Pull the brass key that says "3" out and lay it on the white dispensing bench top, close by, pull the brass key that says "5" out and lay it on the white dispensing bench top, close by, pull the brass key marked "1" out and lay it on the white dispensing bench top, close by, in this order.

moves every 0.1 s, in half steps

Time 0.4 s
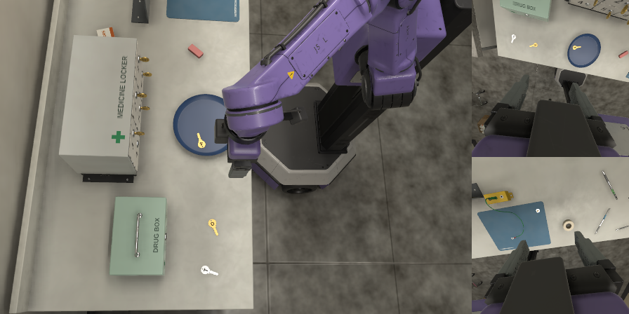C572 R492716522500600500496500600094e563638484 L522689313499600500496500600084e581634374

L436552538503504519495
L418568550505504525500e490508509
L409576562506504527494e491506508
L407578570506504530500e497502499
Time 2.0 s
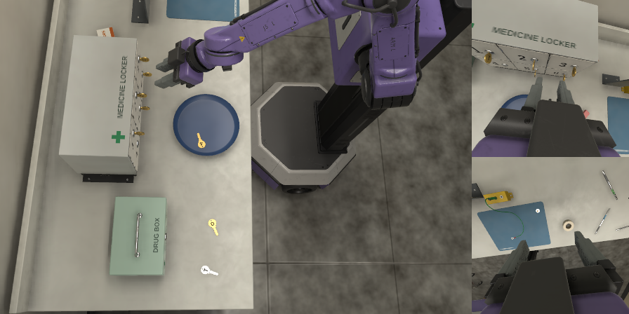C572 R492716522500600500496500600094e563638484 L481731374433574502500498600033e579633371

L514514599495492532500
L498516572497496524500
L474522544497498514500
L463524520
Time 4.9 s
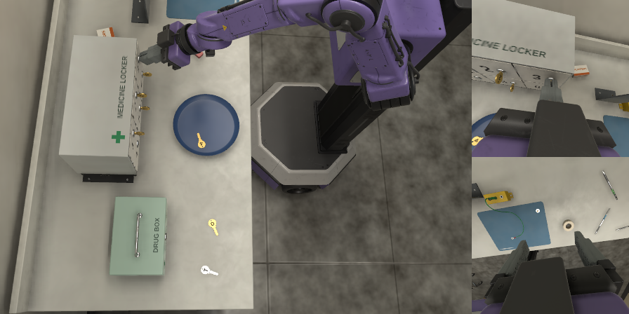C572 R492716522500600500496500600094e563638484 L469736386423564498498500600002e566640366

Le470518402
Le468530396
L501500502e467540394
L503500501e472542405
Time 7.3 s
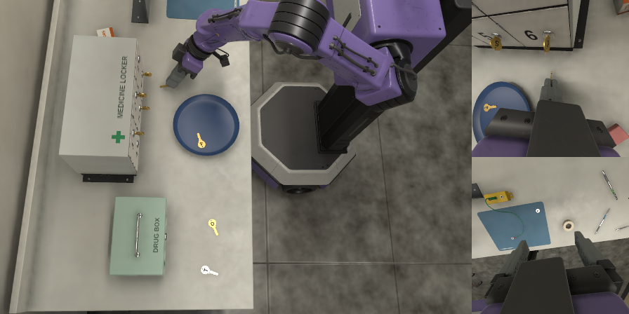C572 R492716522500600500496500600094e563638484 L484768386449579467498538593002e548659365

hold
hold
L500500500
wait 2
L500500500500500500511
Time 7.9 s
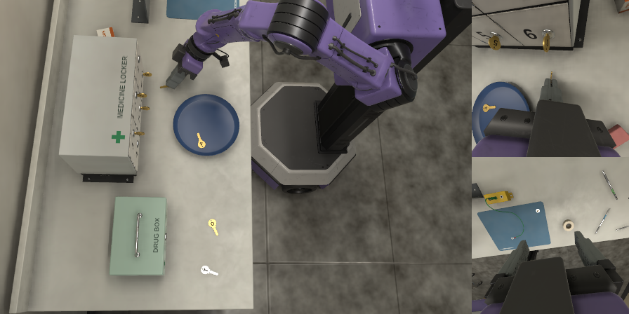C572 R492716522500600500496500600094e563638484 L484769385449579467499538593002e547659365

hold
hold
hold
L500498500500500500520
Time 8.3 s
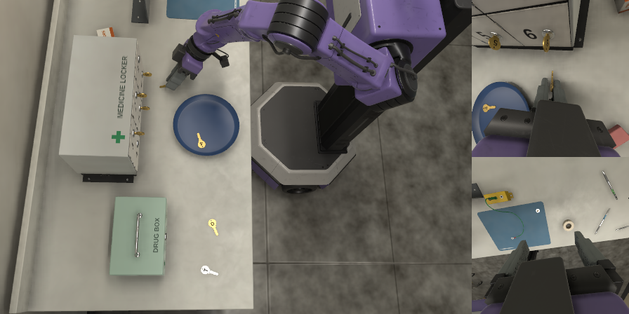C572 R492716522500600500496500600094e563638484 L484768385449579466498538592024e547659365

L500496500
L498496504
L497484502
L497472495504500502500
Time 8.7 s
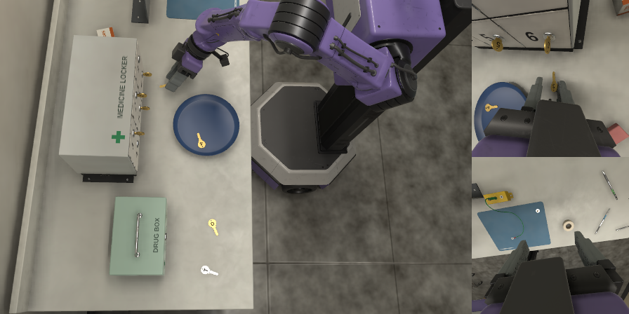C572 R491716522500600500496500600094e563638484 L484767386449579467499538593033e548659364

R502498499 L495462479510500508500
L491462462517502515500
L485468445523504520500
L481474436530506526500
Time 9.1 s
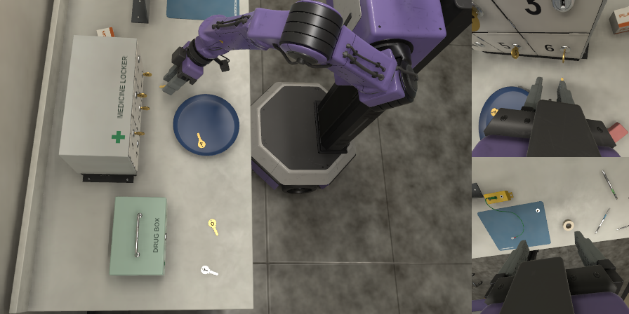C572 R492716522500600500496500600094e563638484 L482761379442577475497528596033e551654357

L479478430532506526500
L478478428533506528500e524504375
L479478430532506526500
L479480437530504526500
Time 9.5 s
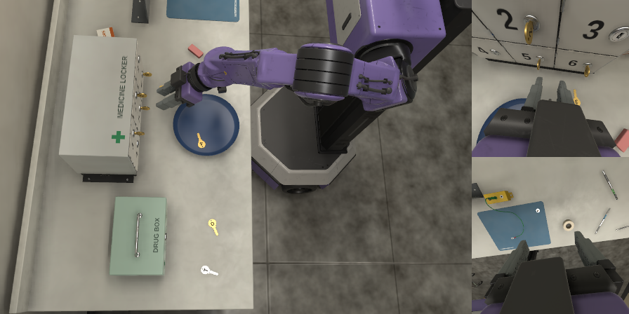C572 R492716522500600500496500600094e563638484 L479757367429570492497509600033e556653338

L474484450523504520500
L468490466515502514500
L460494484507502507500
L461496495
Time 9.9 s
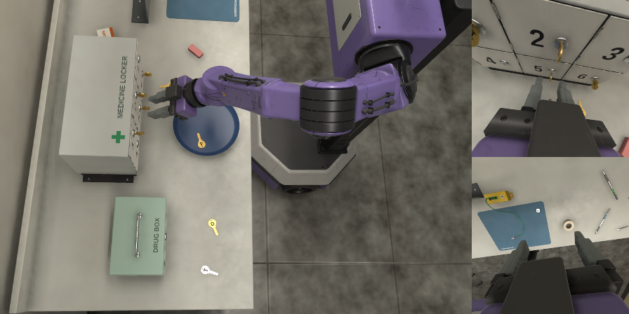C572 R492716522500600500496500600094e563638484 L473755361424565499498500600033e558658325

L467498501
L478498500
hold
hold
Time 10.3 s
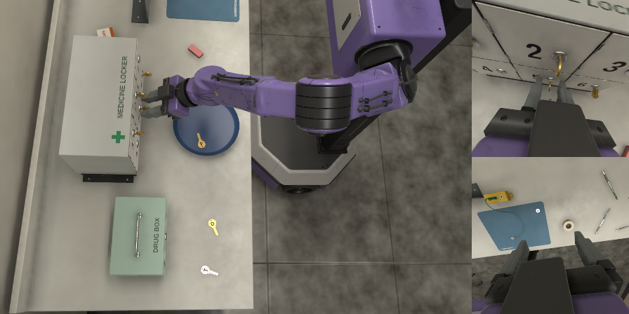C572 R492716522500600500496500600094e563638484 L470755361424565499498500600033e557658326

L500500500
hold
hold
L500500500500500500468
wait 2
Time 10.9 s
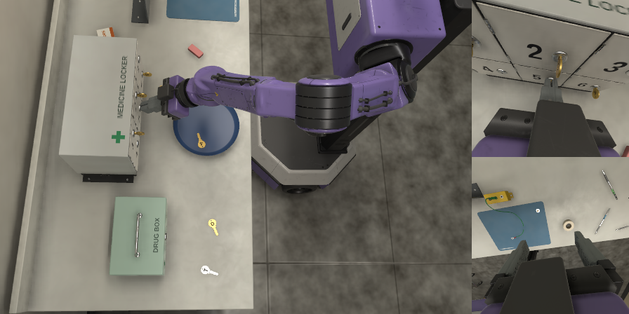C572 R492716522500600500496500600094e563638484 L470755361424565499498500600002e557659326

hold
L503500501
L507500500
L516500502
L529500500
L542500501
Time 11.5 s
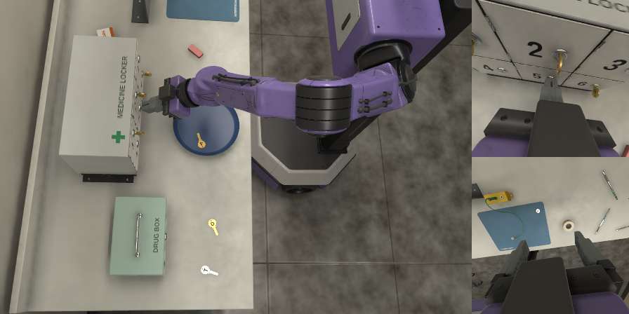C572 R491716522500600500496500600094e563638484 L471755361423564499498500600002e557658325

L548502504498500497500
L546508507494500494500
L532514515487498487500
L518522519478496481500e478476575
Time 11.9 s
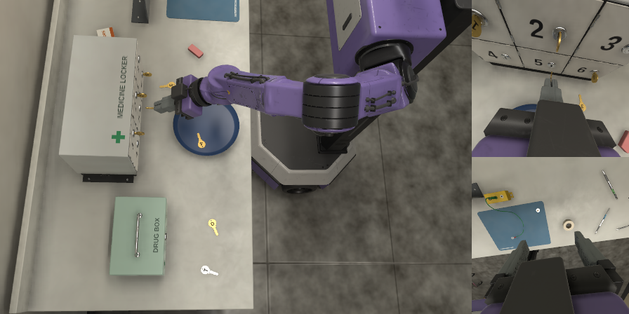C572 R492716522500600500496500600094e563638484 L479756362425566497498503600002e559656327

L507526524472494476500e471476604
L505530528468494474500
L504530531468494474500
L506530530469494472500
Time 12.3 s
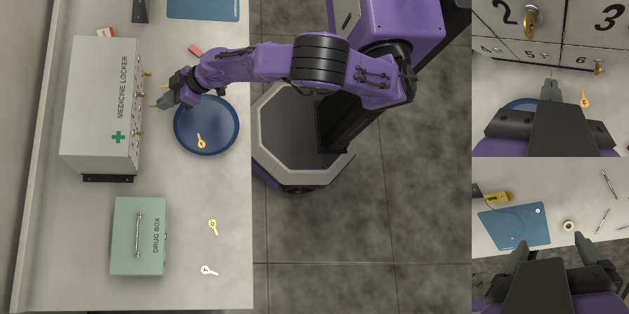C572 R492716522500600500496500600094e563638484 L479761367436575482497521598002e554653345

L505530528470496474500
L504530524474496476500
L504528517482496483500
L502524511491498490500
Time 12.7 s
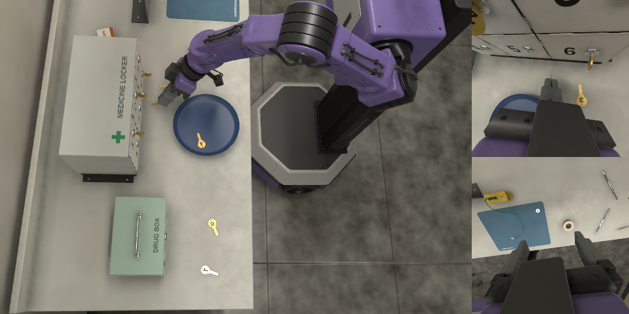C572 R492716522500600500496500600094e563638484 L480766371447579469498536593002e550655358

L503518505
L501512502499500498500
hold
hold
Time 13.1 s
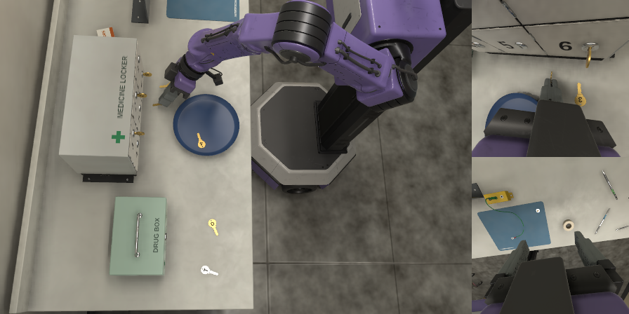C572 R492716522500600500496500600094e563638484 L480769372449580467499537593002e548657360

hold
L500500500500500500511
hold
L500500500500500500519
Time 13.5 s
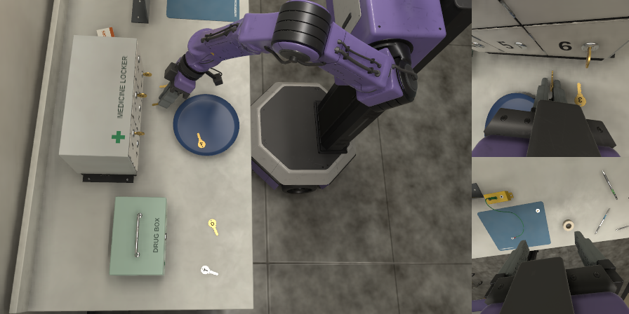C572 R492716522500600500496500600094e563638484 L480769372449580467499537593013e548657360

L500498500
L499500503
L498488501
L498474497501500502500
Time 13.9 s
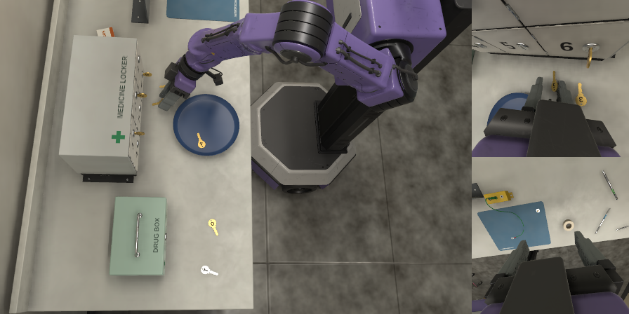C572 R492716522500600500496500600094e563638484 L480768371449580467499538593032e549657360

L498452479506500506500
L498438458512502511500
L496428433521504517500
L493424415527504523500
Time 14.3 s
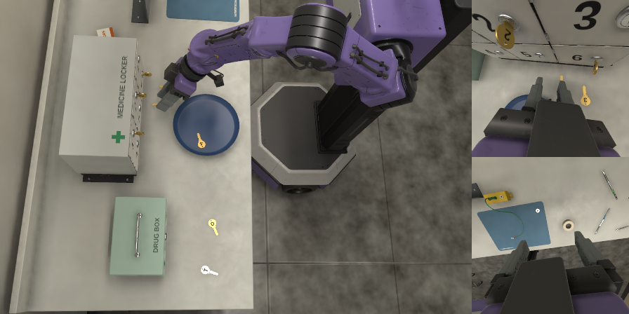C572 R492716522500600500496500600094e563638484 L480759366444578472498532595032e554650352

L493424404531504528500
L492422399532504526500
L493424401532506526500
L493424404530506526500
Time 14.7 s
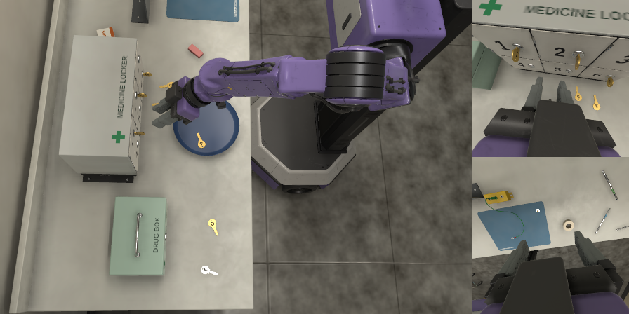C572 R492716522500600500496500600094e563638484 L479745349432572488497514599032e568645330

L488438419526504524500
L479452437520502518500
L468472464512502511500
L459486482
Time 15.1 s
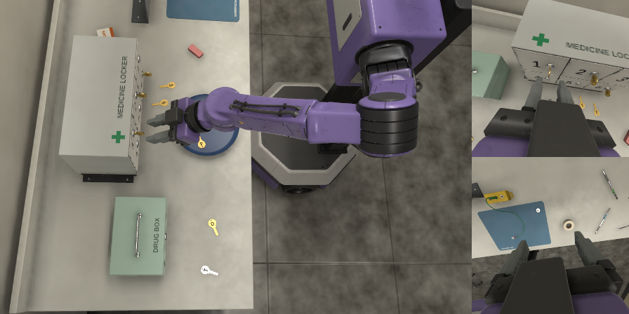C572 R492716522500600500496500600094e563638484 L477737338424565498498501600032e579649314

L462494497
L471498500
L484498501
hold
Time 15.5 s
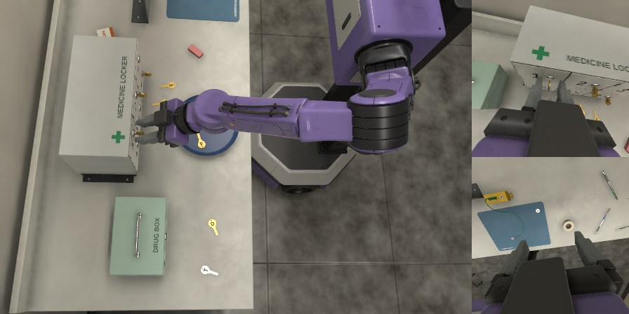C572 R492716522500600500496500600094e563638484 L470736337423564499499500600032e576649316

hold
hold
hold
L500500500500500500468
hold
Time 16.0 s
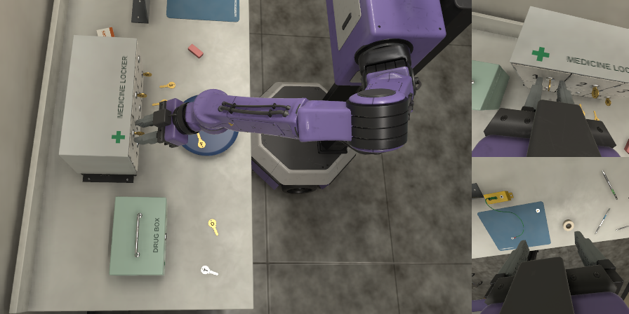C572 R492716522500600500496500600094e563638484 L470736337423564499499500600032e576649316

hold
hold
hold
L506500501
L514500500
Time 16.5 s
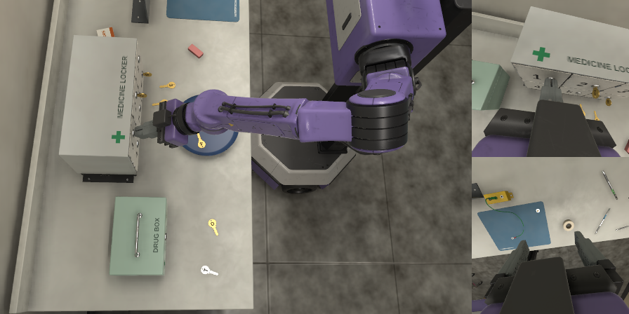C572 R492716522500600500496500600094e563638484 L470736337423564499498500600002e576650316

L527500501
L542500501
L552502501e535502474
L556508501499500498500
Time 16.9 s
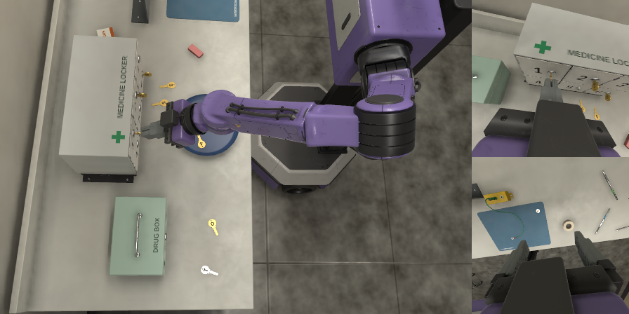C572 R491716522500600500496500600094e563638484 L475736337423564499498500600002e580650313

L551522497497500495500
L543542493492500491500
L528558488483498485500
L519570485477496480500
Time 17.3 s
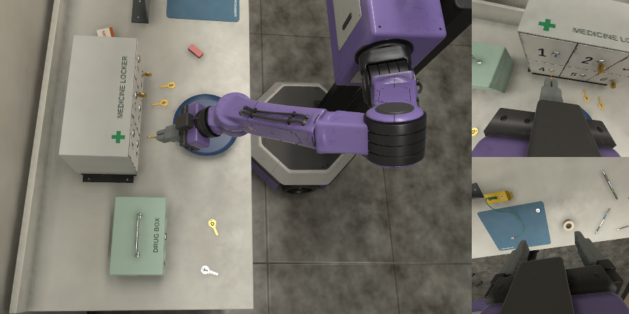C572 R492716522500600500496500600094e563638484 L483740336425566497498503600002e582650311

L509574482472494476500
L507576481470494474500e423492579
L503576479469494472500e420500585
L503576479469496472500
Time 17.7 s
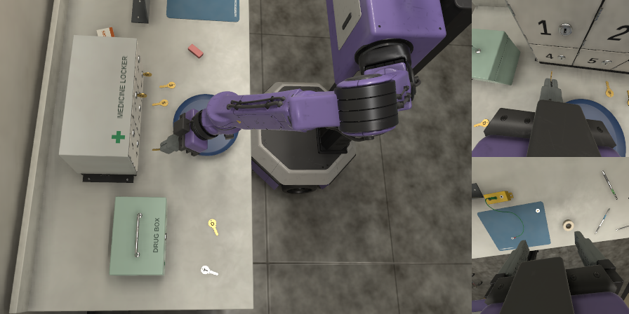C572 R492716522500600500496500600094e563638484 L484754333437575482497521598002e569648323

L504572481472496476500
L504564485475496481500
L503550491483496485500
L501536494489498491500
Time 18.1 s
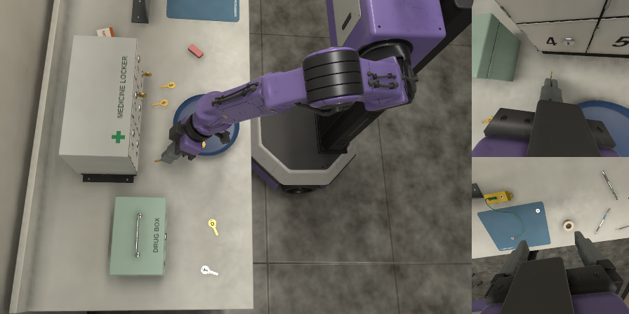C572 R492716522500600500496500600094e563638484 L485766330447579469498536593002e558651335

L501522497
L501514497
hold
hold
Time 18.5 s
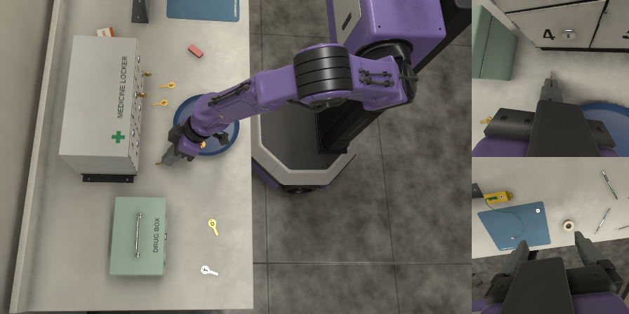C572 R492716522500600500496500600094e563638484 L485769329449579467499538593002e555653337

hold
L501500502500500500511
hold
L500500500500500500519
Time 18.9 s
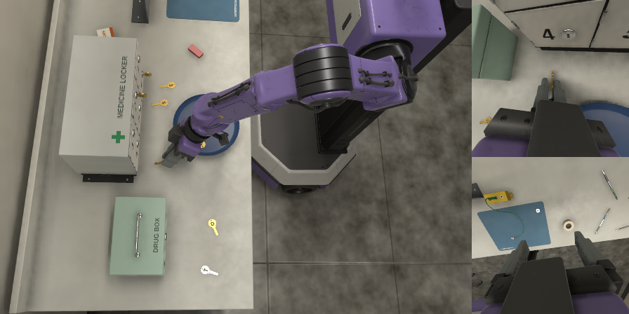C572 R492716522500600500496500600094e563638484 L485769329449579467499538593013e555653337

L500498500
L499500503500500500508
L499490503
L501480504502500499523
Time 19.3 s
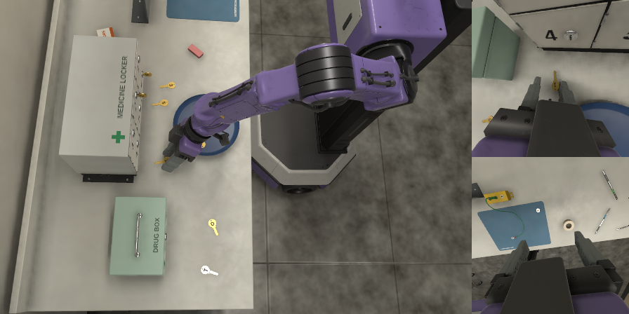C572 R492716522500600500496500600094e563638484 L485768329449579467499538592040e556653337

L506458501
L514440503500500500523
L523420499
L533408499500500500509
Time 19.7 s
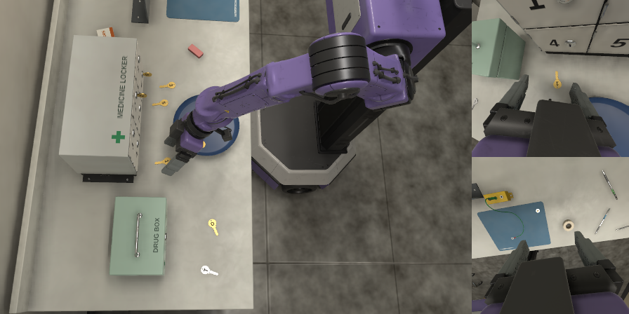C572 R492716522500600500496500600094e563638484 L487759330449579467499538593085e562646339

L538404499e584438506
L540406499
L533422499
L524442500
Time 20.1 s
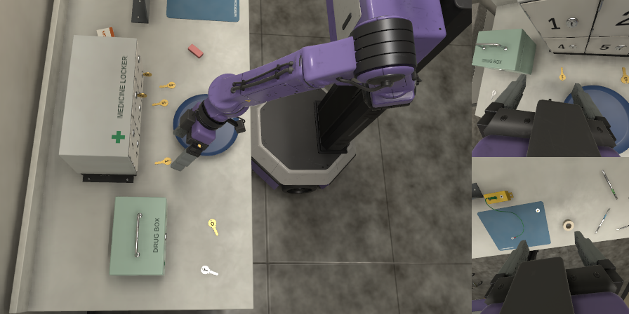C572 R492716522500600500496500600094e563638484 L493743330449579467499537593094e576636340

L514466500
hold
hold
hold
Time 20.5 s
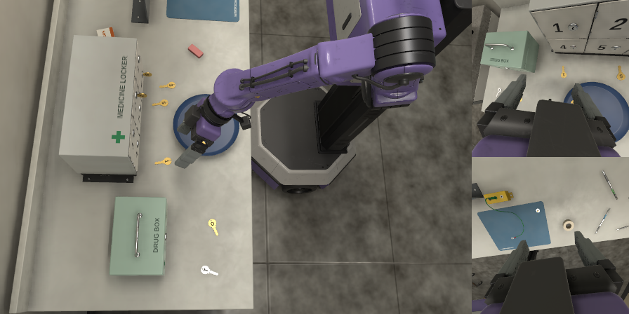C572 R492716522500600500496500600094e563638484 L495739330449580467499537593094e581634340

hold
hold
hold
hold
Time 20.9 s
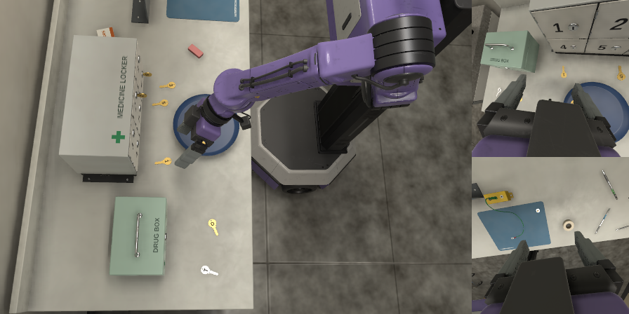C572 R492716522500600500496500600094e563638484 L495739330449580467499537593094e581634340

hold
hold
hold
hold
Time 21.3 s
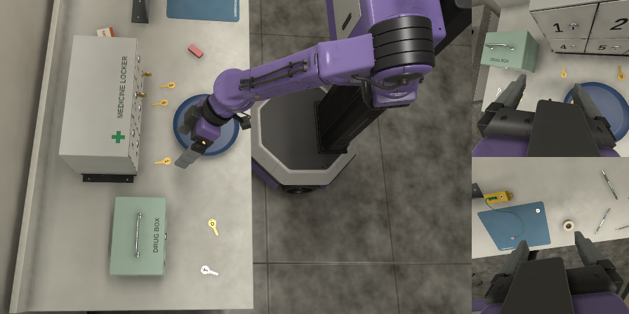C572 R492716522500600500496500600094e563638484 L495739330449580467499537593094e581634340

done
